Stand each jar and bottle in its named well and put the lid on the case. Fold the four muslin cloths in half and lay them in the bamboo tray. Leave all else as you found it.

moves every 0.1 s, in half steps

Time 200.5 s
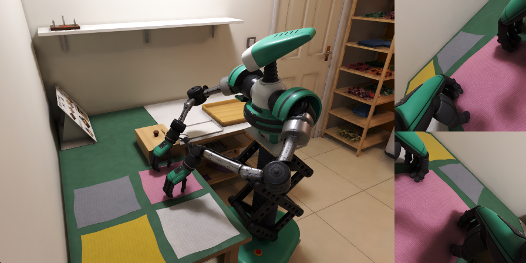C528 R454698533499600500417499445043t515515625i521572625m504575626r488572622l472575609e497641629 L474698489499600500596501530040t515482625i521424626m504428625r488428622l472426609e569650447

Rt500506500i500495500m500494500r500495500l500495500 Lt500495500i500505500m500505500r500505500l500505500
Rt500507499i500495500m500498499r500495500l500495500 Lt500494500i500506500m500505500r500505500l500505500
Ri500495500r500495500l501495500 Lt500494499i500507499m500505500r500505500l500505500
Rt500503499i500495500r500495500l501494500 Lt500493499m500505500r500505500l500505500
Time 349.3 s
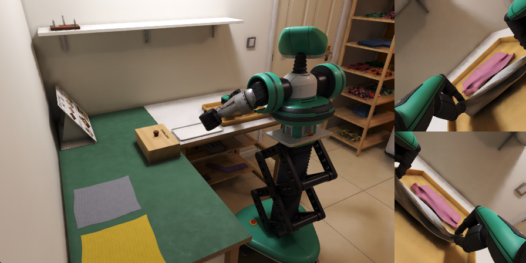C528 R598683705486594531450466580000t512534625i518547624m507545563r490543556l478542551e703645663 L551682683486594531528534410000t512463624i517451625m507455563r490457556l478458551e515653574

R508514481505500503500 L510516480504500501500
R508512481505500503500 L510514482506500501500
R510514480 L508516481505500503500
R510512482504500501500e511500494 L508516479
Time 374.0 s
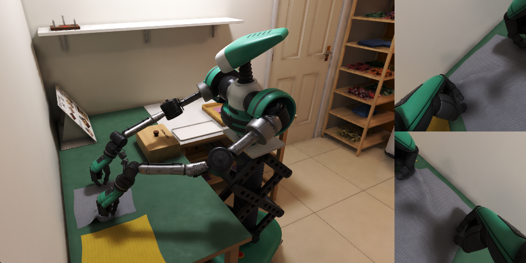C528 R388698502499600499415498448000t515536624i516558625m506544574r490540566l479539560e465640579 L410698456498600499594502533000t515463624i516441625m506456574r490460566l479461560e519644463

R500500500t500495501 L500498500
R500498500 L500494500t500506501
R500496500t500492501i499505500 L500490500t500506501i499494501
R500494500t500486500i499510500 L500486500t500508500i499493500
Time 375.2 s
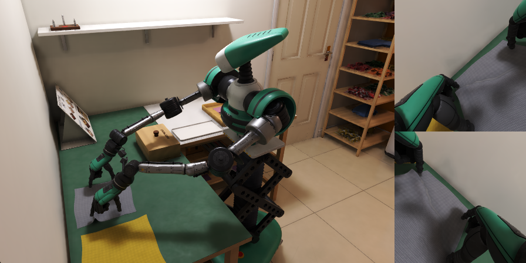C528 R388696502498600499415498448061t515495624i515599625m506544574r490540566l479539560e464639580 L407694454491600497594510533061t515505625i515400626m506456574r490460567l479461560e520644462

R503500496 L491496496498498508500e501498496
R503500496502502498500 L491498494496498507500e501496496
R503500496 L491494496496500507500
R502502498500502500500 L494496499499500506500
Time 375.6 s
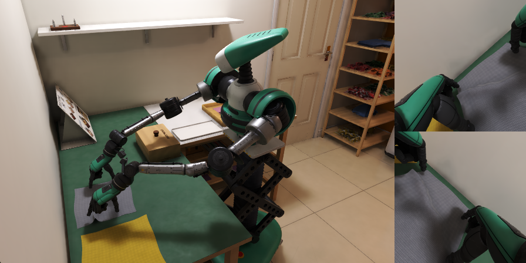C528 R389696501500600500414500449062t515494624i515599625m506544574r490540566l479539560e464638579 L405694454486599495593515534062t515505625i515400626m506456574r490460567l479461560e520643462

L496498497499500504500
L498502498
hold
L500504502
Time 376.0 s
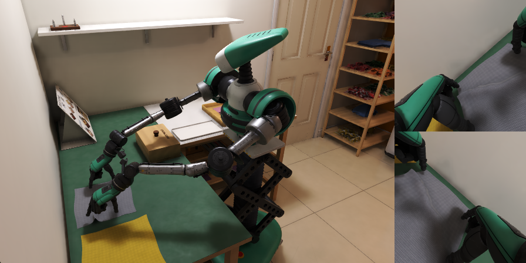C528 R389696501500600500414499450062t515494624i515599625m506544574r490540566l479539560e464639579 L404694453484599494593517534062t515505625i515400626m506456574r490460567l479461560e520643462

L500506502
L500508500
L500508500
L502508500
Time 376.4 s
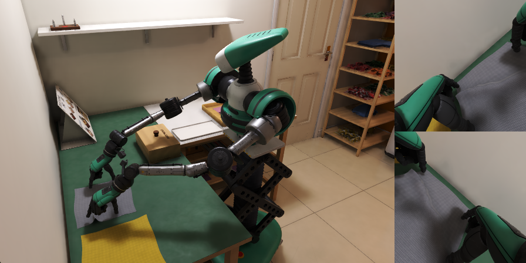C528 R389696501500600500414499450062t515494624i515599625m506544574r490540566l479539560e464639579 L404696453484599494593517534062t515505625i515400626m506456574r490460567l479461560e519644462

L502508500
L500506500
L500504500
L502504500
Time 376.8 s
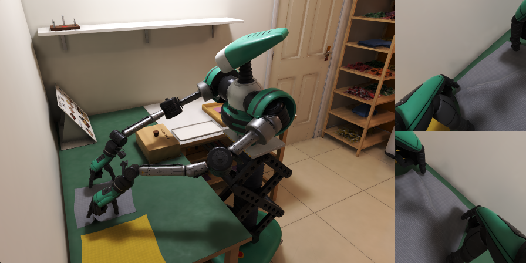C528 R389696501499600500414499450062t515494624i515599625m506544574r490540566l479539560e464639579 L404696453484599494593517534062t514505625i515400626m506456574r490460567l479461560e519644463

L506504501t501500500
L509504504
L511504504
L513504505t501503499
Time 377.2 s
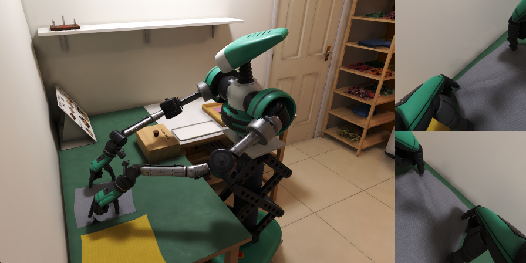C528 R389696501500600500414499450062t515494624i515599625m506544574r490540566l479539560e464639579 L406696454484599494593517534059t514503625i515400626m506456574r490460567l479461560e521645462

L513504507
L513504507t501505499
L513504507t501506499
L513504505t502506499
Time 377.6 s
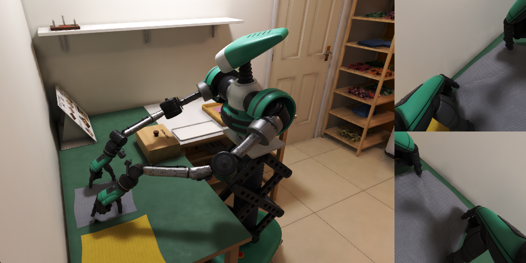C528 R389696501500600500414499450062t515494624i515599625m506544574r490540566l479539560e464639579 L408696455484599494593517534060t514504625i515400626m506456574r490460567l479461560e523647460

L513504505
L511504504
L509504504t501505499
Lt501505499
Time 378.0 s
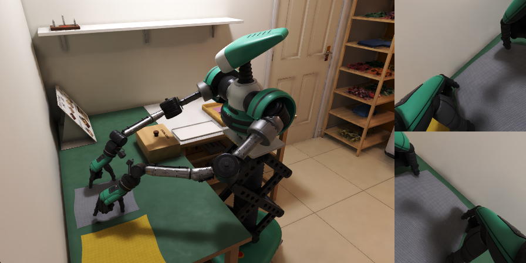C528 R389696501500600500414499450062t515494624i515599625m506544574r490540566l479539560e464639579 L409696456484599494593517534062t515505624i515400626m506456574r490460567l479461560e525648458

Lt501505499
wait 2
R502500500 L500502500500498498500
L500500500501498496500t500504499
R502502500 L496498497501500494500
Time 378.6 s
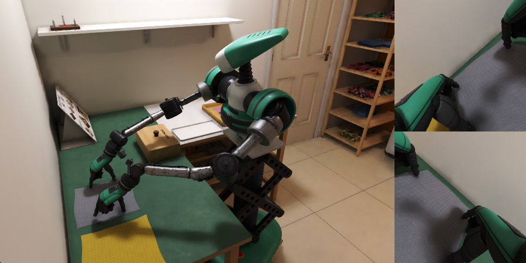C528 R389696501499600500413499450062t515494624i515599625m506544574r490540566l479539560e464639579 L410697456486599495593515535065t516509624i515400626m506456574r490460567l479461560e524648459

R500502500 L495496497501500494500t500501500
R500504500 L495496497504500493500t499498501
L496500497504500491500t499496501
R502502500 L496500497504500491500
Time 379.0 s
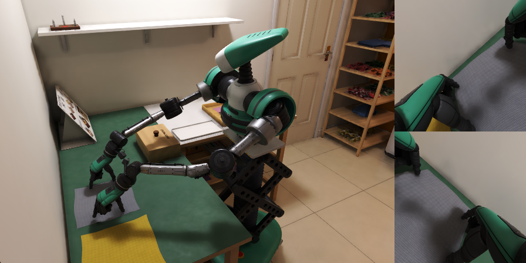C528 R389697501500600500414499450062t515494624i515599625m506544574r490540566l479539560e464639579 L409697455492600497593509535065t515508624i515400626m506456574r490460567l479461560e521645461

R502504500 L496500499504500491500
L496504499504500491500
R502504500 L496504499504500493500
L498506500
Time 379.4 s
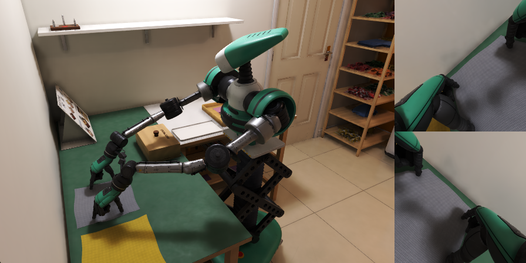C528 R389698501500600500414499450062t515494624i515599625m506544574r490540566l479539560e464639579 L408698455498600500594502535062t515506625i515400626m506456574r490460567l479461560e517642465

R500504500 L500506500500500498500
L500508500
R502502500 L500506500
R502504500 L500506500t500498500
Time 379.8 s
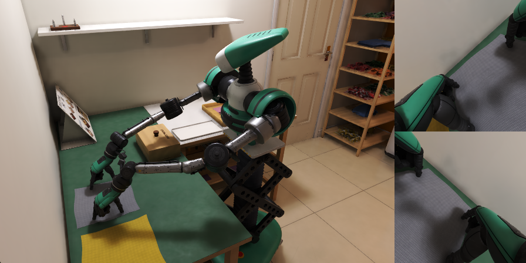C528 R389698501500600500414499450062t515495624i515599625m506544574r490540566l479539560e465639578 L408699455499600500594501535063t515506624i515401626m506456574r490460567l479461560e516641466

L502508500t500491502i500506502m500500498r500500498l500500499
Lt501485502i501513502m500500497r500500497l500500497
L500508498t501482502i501515502m500500497l501500497
Rt501499500 Lt501484502m500500497r500500497
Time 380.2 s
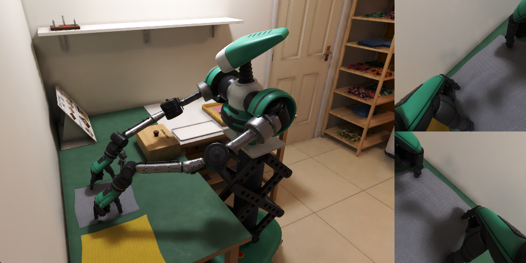C528 R389698501500600500414499450061t514495624i515599625m506544574r490540566l479539560e465640578 L408698455499600500594501535054t515501625i515408627m506456572r490460564l479461557e516641466

Lt500490501i500505501m500500497r500500497l501499498
Rt501498500 Lt500496500i500501500m500500497r500500497l500500498
Rt501502500i500497500 Lm500500497r500500497l500500498
Rt501508500i500492500 Lt501484500i501513501m500500497r500499498l500500498
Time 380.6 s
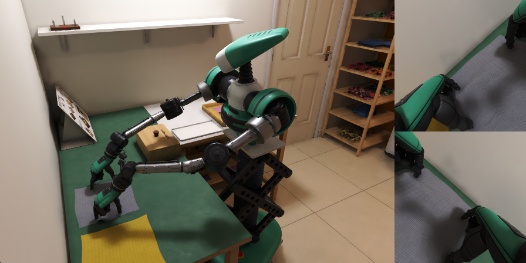C528 R389698501500600500414500450060t514496624i515598626m506544574r490540566l479539560e465640578 L408698455499600500594501535050t515498625i515409627m506456568r491460561l479460555e516641466

Rt500511500i500488500 Lt502471498i502526499m500500497r499499498
Rt500513500i500489500 Lt502468497i502529498r499499498l500499498
Rt500513500i500489500 Lt502474496i502525496m500499498r500499498
Rt501507501i501495500 Lt502469489i504535487m500499498r500499498l500499498
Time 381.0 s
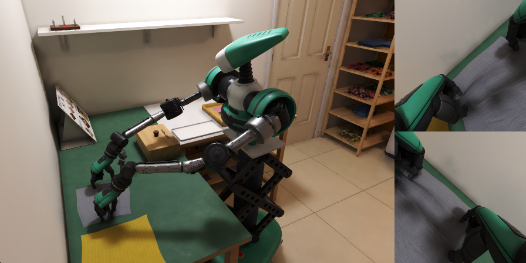C528 R389698501500600500414500450045t514504624i515585625m506544574r490540566l479539560e465640578 L408698455498600500594502535007t517466622i516432626m506456564r490459558l479459552e516641466

Rt501520500i501482499m500500497r500500498l500500498 Lt500484495i502523492m500499498r500499498
Rt503533496i503471495r500500497l501500497 Lt499496499i500508497l500499499
Rt503538493i503469492m500500497r500500497 Lt499502502i499502500r500499499
Rt503531492i503478493m500500497r500500497l501501497 Lt500504502i500500501
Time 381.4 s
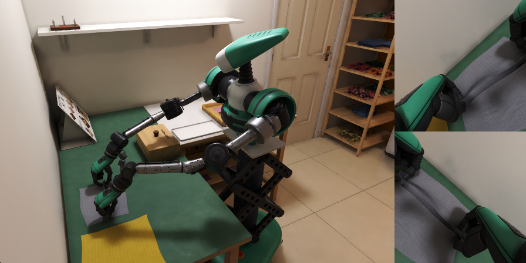C528 R389699501500600500414500450000t517536620i518554620m507544571r490540563l479539557e465640578 L408699455498600500594502535000t516461622i516442623m506455563r490458556l478458551e516642466

Rt500511498i500493499m500500497r500500497 Lt500504502i500499501m500500501
Rt500500501i499501502m500500497r500500497l500500498 Li500498501m500501502r500500502l501501501
Rt499497502i498504503m500500497r500500497l500500498 Lt499503501i499497501m500501504r500501503l501501503
Rt500499501i499502502m500500497l500500498 Lt499504501i499496501m500501504r500501504l501501503
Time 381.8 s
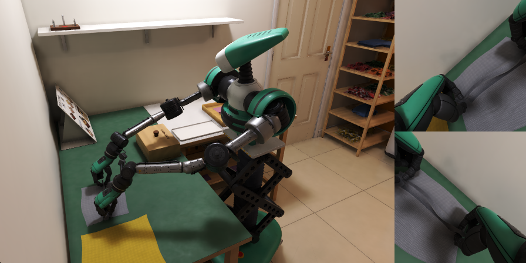C528 R389699501499600500414499450000t516536622i517556622m507544567r490540559l479540554e465640578 L408699455499600500594501535000t516462622i516441623m507456565r490458558l479459553e516641466

Rt500506499i500495499m500500497r500501498l500501498 Lt499505502m500500505r500501504l500501503
Rt500509498i501491497m500500497r500501498l500501498 Li499496502m500500504l500501503
Ri501491497 Lm500500504r500500503l500501503
Rt500508497i501491497m500501498r500501499l500501499
Rt501509497l500501499 Lt500503501r500500502
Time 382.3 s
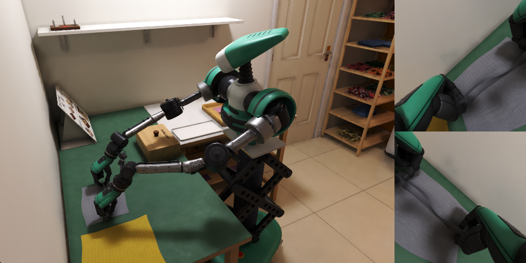C528 R389698501499600500414499450000t516538622i517555623m507544564r490541557l478541552e465640578 L408699455498600500594501535000t515463623i516441624m507456571r490459563l479461557e516641466

Ri502490497r499501499 Li500498501m500500501l500500501
Rr499501499 Lm500500501
L502508498
R498502500t500510497i501490496r500501499 L502506498t499507501i499493501m500500501r500501501l500500501
R500500500 L502502498t500515501i499487501m500500502
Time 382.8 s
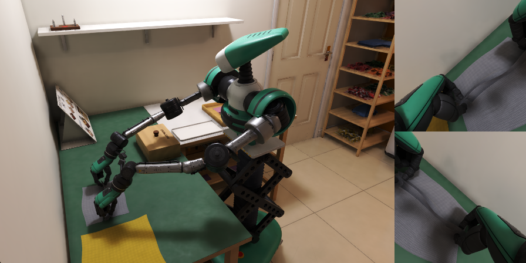C528 R389698501499600500414499450000t516538622i517554623m507545563r490543556l478542551e465640578 L408698455499600500594501535002t515465624i516439625m507456573r490460565l478461558e516641466

R500496500i501489496 L502498498t500519501i499483501r500500502l500500501
R500494502t501511497i502489496 L500494498t500517500i499485500
R500488500 L500490500t499513500i499489500
R500484500t501512496i502489496 L500484502t500504500i500496500
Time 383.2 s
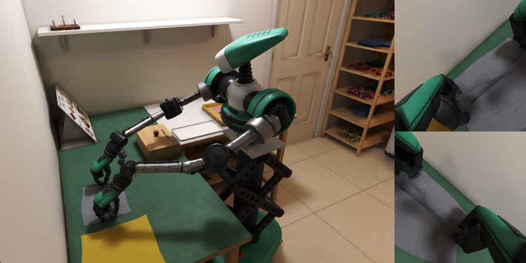C528 R389697501499600500414499450000t516538623i517554624m507545563r490543556l478542551e464639579 L408697455499600500594501535031t515485624i515421625m507456574r490459566l478461559e517641465

R500482500i502488496 L502484500i501500500
R500482500 L500486500t500498500i500502500
R500482498t501513496i502487495 L500490500
R500484500 L500492500
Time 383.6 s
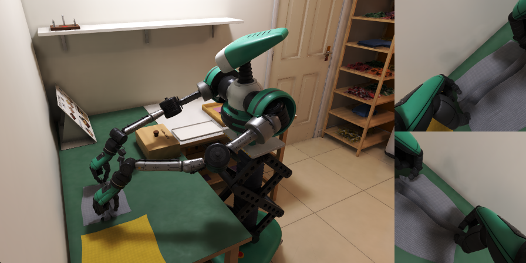C528 R389694501499600500414499450000t516538623i517553624m507545563r490543556l478542551e464638580 L408695455499600500594501535030t515484624i515423625m507456574r490459566l478461559e517641464

R500484500t501514495
R500484500i503486495 L500496500
R502486500
R502490502t501514495i502486494
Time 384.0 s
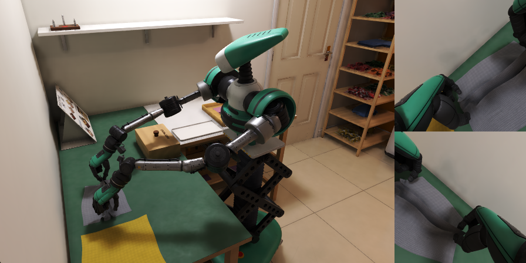C528 R389690501499600500414499450000t517538623i519553625m507545563r490543556l478542551e463637581 L408694455499600500594501535029t515484624i515423625m507456574r490459566l478461559e517640464

R500494500t500515495
R500496500i501486494 L502500500
hold
hold
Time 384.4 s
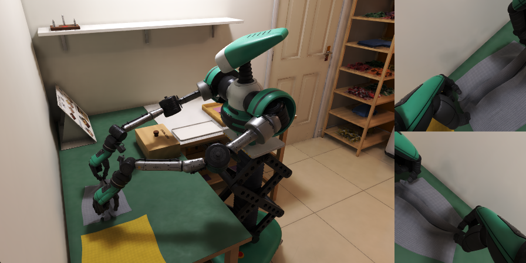C528 R389690501499600500414499450000t517538624i518553625m507545563r490543556l478542551e463637581 L408694455499600500594501535029t515484624i515423625m507456574r490459566l478461559e517641464

hold
Rt500515494
R500498500 Lt500498500i500503500
L500500502t500495500i500505500
L497498505500502500500i500505500
L494498507500504500500t500496500i500505500
L494498509500506500500t500496500
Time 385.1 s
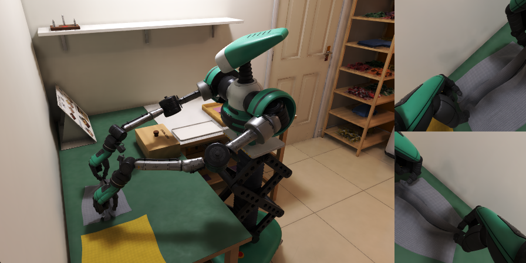C528 R389689501500600500414499450000t516538624i518553625m507545563r490543556l478542551e463637581 L407694456499600500594501534022t515479624i515428625m507457574r490459566l478461559e516640465

L494500509500506500500t500499500i500502500
L494498511500506500500t500493499i501508499m500500499r500500499
L492498511500506500500t500499500i500501500m499500500r500501500
L492498509500506500500t500495499i500505499l501500500
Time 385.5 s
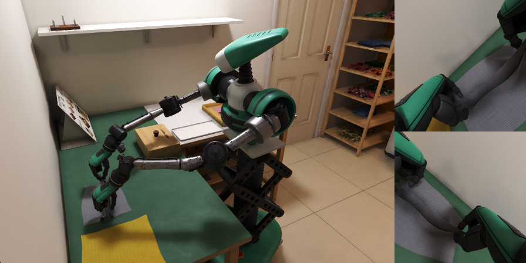C528 R389689501499600500414499450000t516538624i518553625m507545563r490543556l478542551e463637581 L406694458499600500595501530015t515475624i515434625m507457573r490459566l478461559e515639467

L494502507500506500500t500501500i500497500m500500501
L496506507
L499510504500502500500t500502501
L500512502
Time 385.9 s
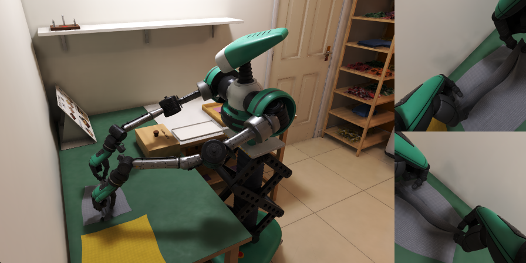C528 R389689501499600500414499450000t516538624i518553625m507545563r490543556l478542551e463637581 L405695459499600500596501526016t515475624i516431625m506457574r490460566l479461559e514639468

L500512500
L500512500
L500512500
L500510500
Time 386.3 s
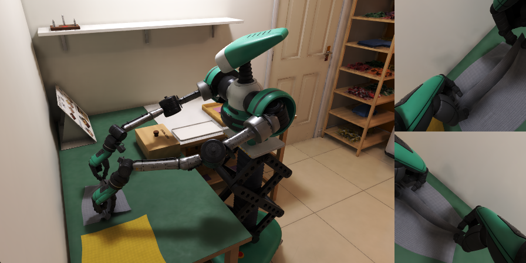C528 R389689501499600500414499450000t516538624i518553625m507545563r490543556l478542551e463637581 L405697459499600500596501526017t515476625i516431625m507457574r490460566l479461559e513639470

L500506500
L502506500
hold
Li499500500
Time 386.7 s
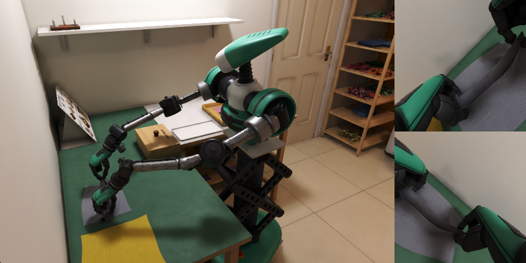C528 R389689501499600500414499450000t516538624i518553625m507545563r490543556l478542551e463637581 L405698460499600500597501526017t515475624i515431625m507457574r490460566l479461559e513639470

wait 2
L500504498t500494500i500504500
hold
Li500504500
L500504498t500492499i500504500
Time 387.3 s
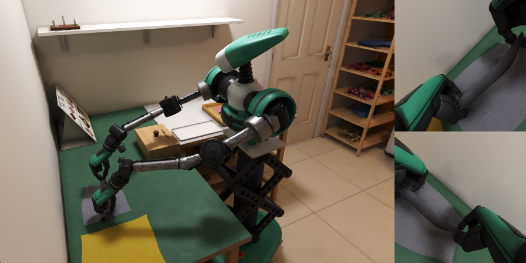C528 R389689501499600500414499450000t516538624i518553625m507545563r490543556l478542551e463637581 L405698460499600500596501526013t515474625i515435625m507457574r490460566l479461559e513639470

Li500504500
Lt500492499i500504500
R500500500 Li501505500
Lt501494499i501505500
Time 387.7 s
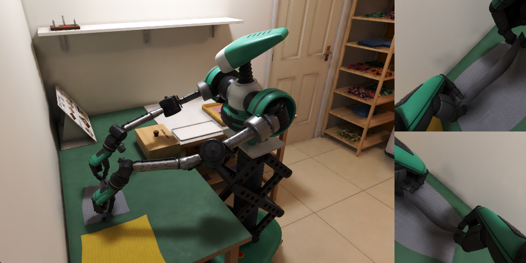C528 R389689501499600500414499450000t516538624i518553625m507545563r490543556l478542551e463637581 L405698459499600500596501526004t515467624i515439626m507457574r490460566l479461559e513639470

Lt501496500i501505500
Lt501500500i500502499
Lt501489496i502514495m500500498r500499499l500500499
Lt502477491i504525490m500500497r500500497l500500497
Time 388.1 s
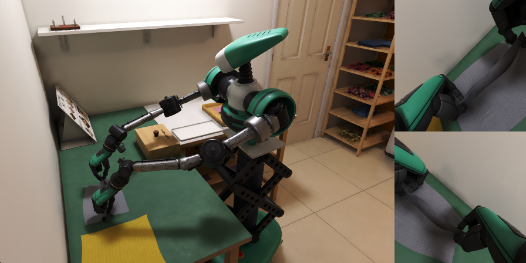C528 R389689501499600500414499450000t516538624i518553625m507545563r490543556l478542551e463637581 L405699459499600500596501526000t516462623i516445624m507456573r491460566l479461559e513639470

Lt503472487i506529486m500500497
Lt503473487i505526486m500500497r500500497l501500497
Lt502475488i503525487m500500497r500500497
Lt502477490i504522489m500500497l500499498
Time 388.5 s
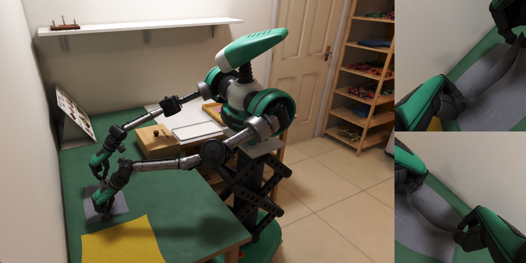C528 R389689501499600500414499450000t516538624i518553625m507545563r490543556l478542551e463637581 L405698460499600500596501526000t516460623i517446624m507456569r491460562l479461555e513639470

Lt502479491i504521490m500500497r499500497l500500498
Lt502481493i503519492m500500497l500500498
Lt501484494i502516493m500500497r500499497l500499498
Lm500500497l500499498
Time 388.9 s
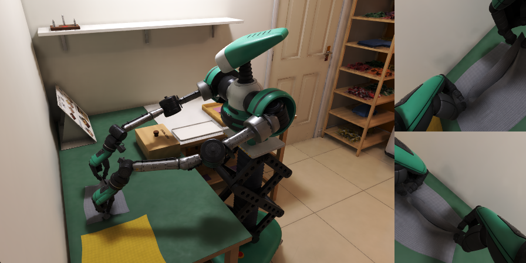C528 R389689501499600500414499450000t516538624i518553625m507545563r490543556l478542551e463637581 L405698460499600500596501526000t515460623i516446625m507456566r490460558l479459553e513639470

Li503516493m500500497r500499498
Lt502485494m500499498r500499498l500499499
Li503516494
Li503515494m500499499r499499499
Lr499498499
hold
L502502498
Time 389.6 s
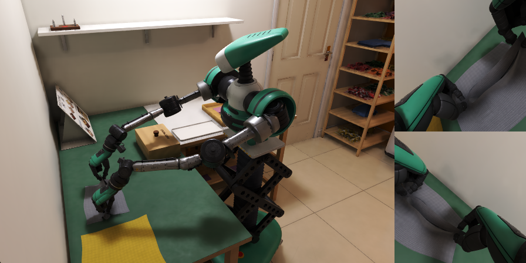C528 R389689501499600500414499450000t516538624i518553625m507545563r490543556l478542551e463637581 L405698459499600500596501526000t516461623i518446625m507455563r490458556l478458551e513639470

R500496500 L502498500
R500492500 L502490500
R500484500 L502482500
R502480500 L500474500
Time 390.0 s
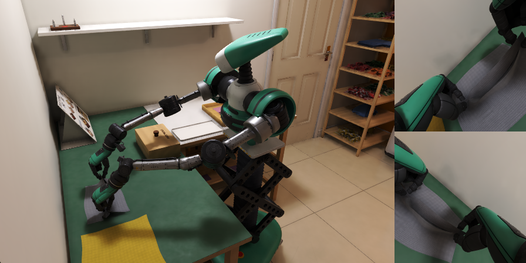C528 R389687501499600500414499450000t516538624i518553625m507545563r490543556l478542551e463637581 L405696459499600500596501526000t516461623i518446625m507455563r490457556l478458551e513639469

R504478503 L500470500
R505480503 L502468500
R505480503500498502500 L504468501t500485495
R505478503 L506470501500500502500
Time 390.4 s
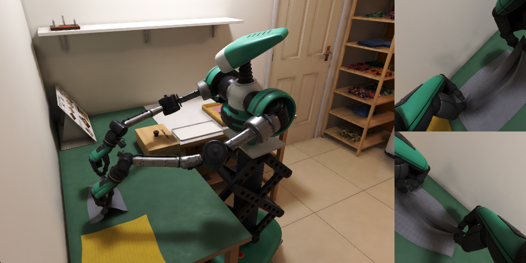C528 R390683502498600499414498449000t516538624i518553625m507545563r490543556l478542551e462636583 L405690459499600500596501526000t516461624i518446625m507455563r490457556l478458551e514638466

R507478506 L505470503500502502500e511496478
R507478504 L508470502
R505480503498498500500 L510468502500502500500
R505480503498498502500 L510470502500502502500
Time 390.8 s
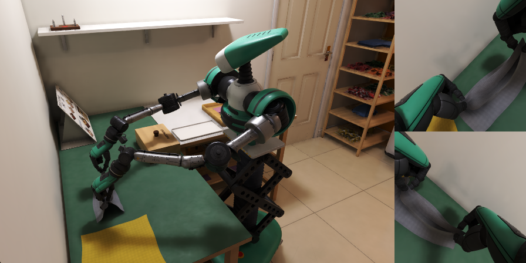C528 R391679503498600499414498448000t517538624i518553625m507545563r490543556l478542551e461635586 L407683460498600499597502525000t516460624i518446625m507455563r490457556l478458551e517638462

R507480504 L509472504
R507478504 L509472504
R505478505500498500500 L510470502500502502500
R505480505 L510470502
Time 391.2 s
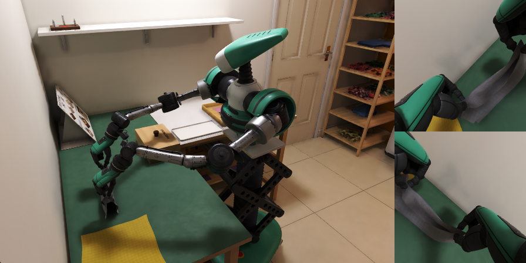C528 R392675503497600498415497448000t517538624i518553625m507545563r490543556l478542551e460635588 L409678460496600499597504524000t516460624i518446625m507455563r490457556l478458551e519638459

R507480504500498502500 L510472502
R507478504 L510470502
R505480503 L509472504500502502500
R505482503498498500500e496490509 L507474504
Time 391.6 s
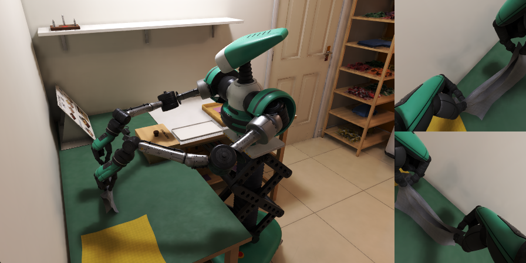C528 R394670504496600498415496447000t517538624i518553625m507545563r490543556l478542551e460634590 L411671461495600498597505523000t516460624i518446625m507455563r490457556l478458551e520637456

R505484503 L506480501
R502488502500500502500 L504482501
R502494500
L502496500
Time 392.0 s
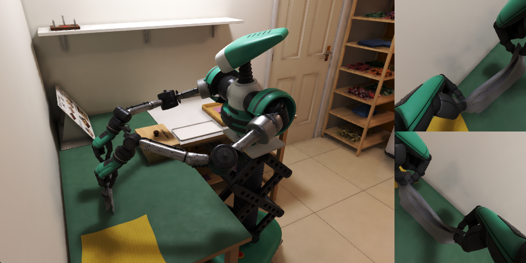C528 R394668504496600497415495447000t517538624i518553625m507545563r490543556l478542551e459633592 L412669461495600499597505523000t516460624i518446625m507455563r490457556l478458551e521637455

hold
hold
hold
hold
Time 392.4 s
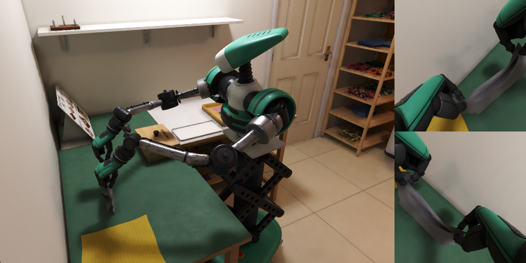C528 R394668504496600497415495447000t517538624i518553625m507545563r490543556l478542551e459633592 L412669461495600499597505523000t516460624i518446625m507455563r490457556l478458551e521637455

hold
hold
hold
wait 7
R505494503 L505494503500500502500
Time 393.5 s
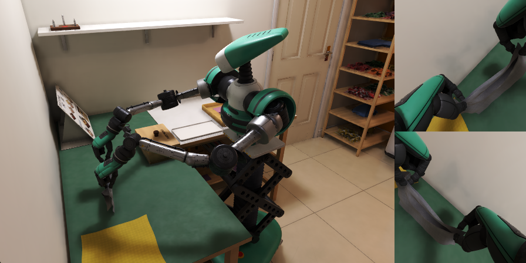C528 R394668504496600497415495447000t517538624i518553625m507545563r490543556l478542551e459633592 L412669461495600499597505523000t516460624i518446625m507455563r490457556l478458551e521637455

R513486507500498502500 L513486505497500504500
R521478508497498504500 L523478507497500504500
R526474511497498505500 L529474510497500504500
R530470512499500506500 L532470513497500505500
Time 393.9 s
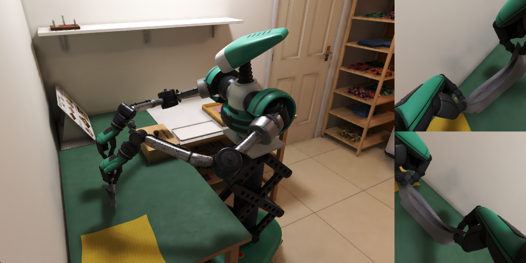C528 R399664506492600496416491446000t517538624i518553625m507545563r490543556l478542551e459633596 L416664463492600497597509523000t516460624i518446625m507455563r490457556l478458551e525638452

R530470512499500506500 L534470513497500505500
R530470512497498505500 L534470513497500505500
R532470513497498505500 L534470513497498505500
R532468513497498505500 L534468513497498505500
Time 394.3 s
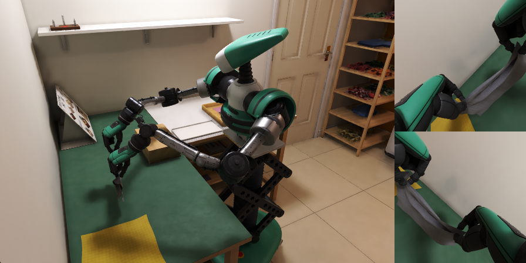C528 R405657508488599494417486446000t517538624i518553625m507545563r490543556l478542551e459633603 L423658465487599494596514524000t516460624i518446625m507455563r490457556l478458551e530639447

R532468513499498506500 L534468513497500505500e520494480
R532468513499498506500 L534468513499500504500
R530468512499498506500 L532468513499500504500
R530470512497498505500 L533470511497500505500
